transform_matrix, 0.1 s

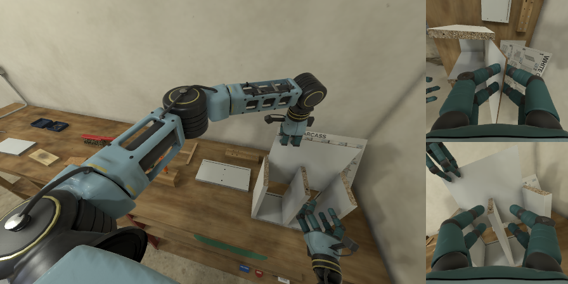R 493 -101 293, 97 25 -2, 24 -92 -30, 40, tips 18 -28 131, 19 28 131, -19 28 131, -19 -28 131. L 632 63 396, 25 -1 -97, 90 38 23, 0, tips 19 12 128, 19 0 128, -19 -2 128, -19 10 129. Base. Head 34 43. Camera 124 46 792, 61 41 -68, 56 -83 0
right matrix: 0.099 0.236 0.967 0.493 -0.287 -0.923 0.255 -0.101 0.953 -0.303 -0.023 0.293; gripper: 0.040; thumb: 0.018 -0.028 0.131; index: 0.019 0.028 0.131; middle: -0.019 0.028 0.131; ring: -0.019 -0.028 0.131
left matrix: -0.364 0.897 0.250 0.632 0.925 0.379 -0.012 0.063 -0.106 0.227 -0.968 0.396; gripper: 0.000; thumb: 0.019 0.012 0.128; index: 0.019 0.000 0.128; middle: -0.019 -0.002 0.128; ring: -0.019 0.010 0.129
base: 0.000 0.000 0.000
head: 0.593 0.745

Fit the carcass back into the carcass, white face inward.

right matrix: 0.098 0.236 0.967 0.493 -0.286 -0.924 0.255 -0.101 0.953 -0.302 -0.023 0.293; thumb: 0.018 -0.028 0.130; index: 0.019 0.029 0.131
left matrix: -0.364 0.895 0.256 0.632 0.925 0.380 -0.014 0.063 -0.110 0.232 -0.966 0.343; thumb: 0.019 -0.022 0.101; index: 0.019 0.037 0.095; middle: -0.019 0.039 0.082; ring: -0.019 -0.035 0.069
